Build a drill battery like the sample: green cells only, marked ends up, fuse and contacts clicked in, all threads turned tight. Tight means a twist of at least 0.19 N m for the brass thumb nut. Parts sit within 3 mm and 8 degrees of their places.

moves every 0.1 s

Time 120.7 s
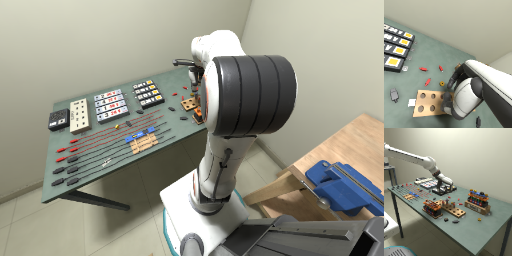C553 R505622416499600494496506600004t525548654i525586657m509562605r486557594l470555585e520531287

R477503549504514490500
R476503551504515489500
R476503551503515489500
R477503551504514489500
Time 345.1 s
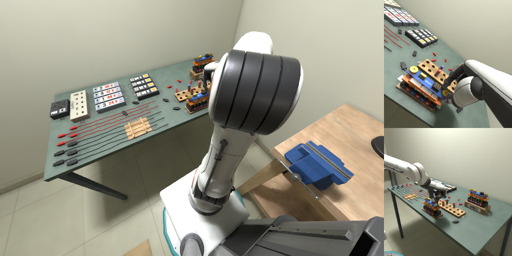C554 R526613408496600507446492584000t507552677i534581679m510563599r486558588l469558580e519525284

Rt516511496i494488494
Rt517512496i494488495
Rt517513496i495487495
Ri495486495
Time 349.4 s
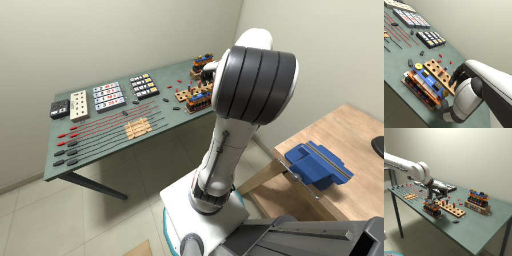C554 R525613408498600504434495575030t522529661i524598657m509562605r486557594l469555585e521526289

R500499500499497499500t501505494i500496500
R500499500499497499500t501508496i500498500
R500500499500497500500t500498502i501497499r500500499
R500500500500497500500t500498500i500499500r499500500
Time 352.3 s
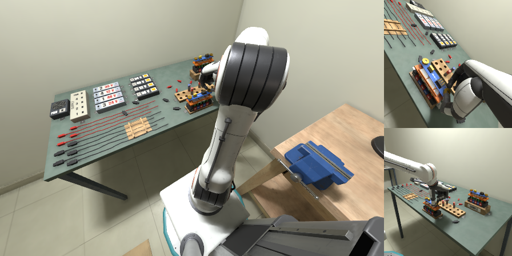C554 R525616408501600500420501560007t524546655i525586657m509562606r486557594l470555585e523528297

R501499499500510500500t500502499i500496498m500500499
R501499499501513500500t502510495i502489494m500500496r500501497l500501497
R501500499501513500500t503516492i503485491m500499495r500500496l501500496
R501500498500513500500m500500495r500500496l501501496
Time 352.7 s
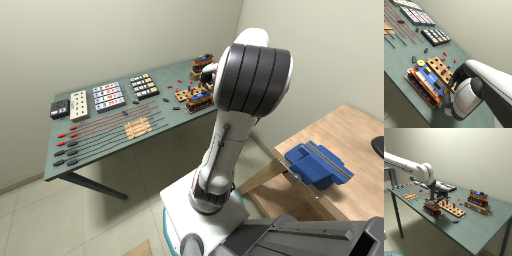C553 R525620412501600500431501573006t523546655i526584657m509562602r486558591l470556582e522531296

R501499498500513500500t504518492i503483492m500500495r500500496l501501496
R501499498501514500500t504518491i502483491m500500496r500500496
R500500498501514500500t505519491i502482491m500500496r500501496l500501497
R500500499500513499500t506520490m500500496r500501496l500501497
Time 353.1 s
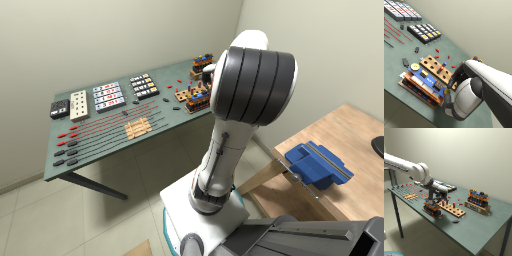C553 R525620412500600500447500585006t521546655i525584657m509562596r486557586l470557578e520530291

R501500499500512499500i504481490m500500496r500501496l500501497
R501500499500510500500t507521489m500501496r499501497l500501497
R501500498500507500500
R500500498500505500500t507522489i502480489m500502498r499502498l500501498
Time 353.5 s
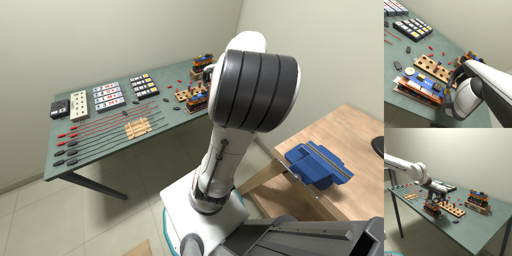C554 R526616408500600499459501591006t521546656i527584657m509562592r486559582l469558574e518525284

R500500498500505499500
R501500498500505499500
R501500499500505500500t508523488m500500499r500501498
R501500499500505500500
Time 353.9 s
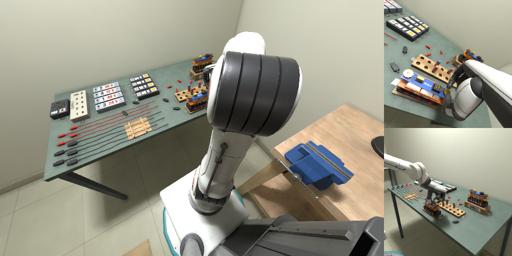C554 R526616408501600499466501594007t520546656i526584657m509564590r485560580l469559573e518525283

R501500499500505500500
R501500498500505500500
R501500498500505500500
R501500499500505500500t509523488
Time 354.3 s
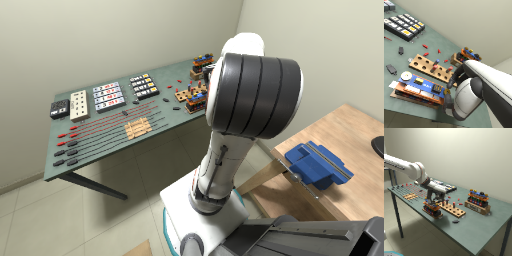C554 R526616408500600499472501596007t520546656i526584657m509564590r486561579l469559572e517525281

R501500499500505500500
R501500499500505499500
R501500498500505499500
R501500498500505500500t510523487
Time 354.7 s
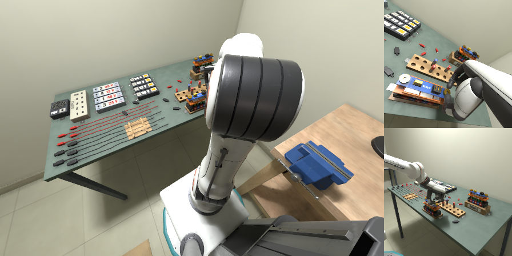C554 R526616408501600499478501597007t520546656i526584657m509564590r486561579l469559572e517525280

R500499499500499500500
hold
R500499500500500500500
R500499499
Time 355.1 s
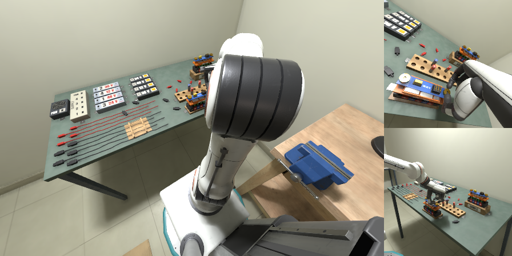C554 R526616408501600499476501597007t521546656i526584657m509564590r486561579l469559572e517525280

hold
Rt508519490i502484492
Rt504507497i501494497
R500498499t500499500i501500500
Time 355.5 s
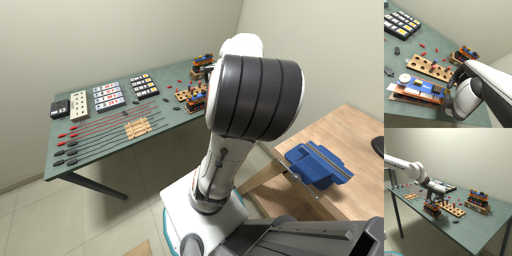C554 R526616408501600499477501597007t521546656i526584657m509564590r486561579l469559572e517525280

Ri500501500
Rt500497500i500502500
Rt500496500i500503500
Rt500495500i499506500m500499502r500499502l500499502
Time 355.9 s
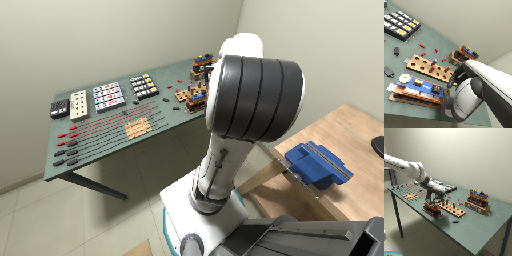C554 R526616408501600499477501597010t521543656i526586658m509564590r486561579l469559572e517525280

Rt501494499i498508499m500499508r500496504
R500499499t502497499m500499508r500498508l501497507
R498492498500499500500m500500509r500499506l501499504
R495484497500498500500m500500508r500500504l502497505
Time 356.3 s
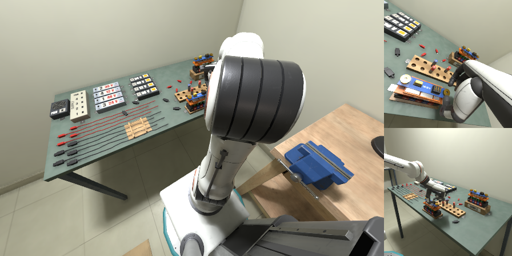C554 R525614407501600499476501597018t523539655i524594657m509562600r486558587l469557578e517525279

R488486493500492500500t501500500r500500503l501498504
R480493489500486500500r500500503
R475499486500483500500m500500502r500500503l500500503
R474500485499482500500r500500503
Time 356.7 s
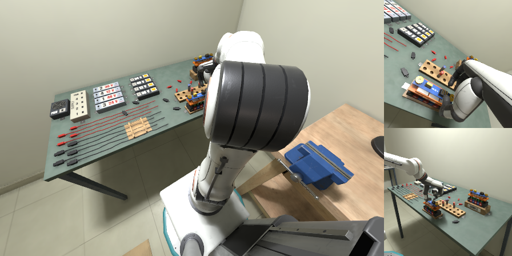C554 R517611403502600500457501590018t524539655i524594657m509562605r486557591l470554583e516524277

R474500485499482501500r500500503l501501502
R475500486499482501500
R474500485499482501500l500501501
R474500485499482501500
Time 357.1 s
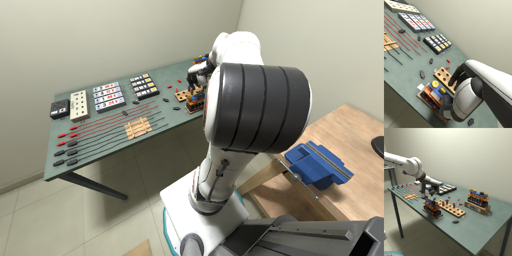C554 R505611397502600500435502576018t524539655i524594657m509562605r486557594l470556584e516524276

R475501486499482501500
R476504487499483501500
R484510490499489501500
R492515495
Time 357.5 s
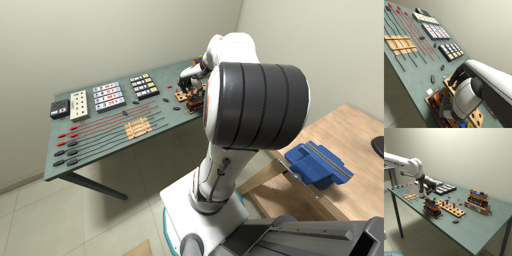C554 R497614392502600500421502561018t524539655i524594657m509562605r486557594l469556585e516524277

R498512498
hold
hold
hold
R499500502500501500500t500502500i500497500
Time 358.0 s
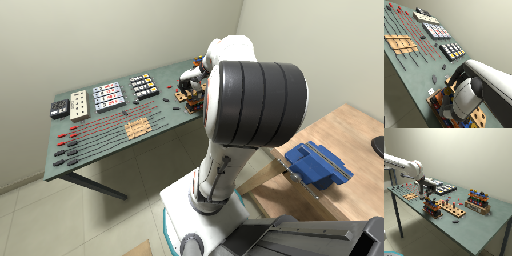C554 R497616392502600499421502561018t524539655i524594657m509562605r486557594l469556585e516524277

R498500503t501505500i501495500
R498500502500501500500i501495500
Rt500503500i501495500
Rt500502500i500495500
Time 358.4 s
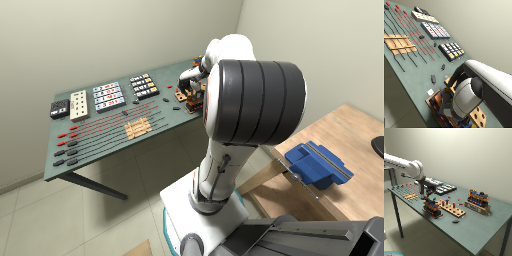C554 R496616393502600499422502562011t525543655i525589657m509562605r486557594l469556585e516524278

R501499499501501500500t500502500i500495500
R501499499500505500500t500503500i501495500
R500499499500510500500t500503500i501494500
R500500500500513500500t500504500i500499499
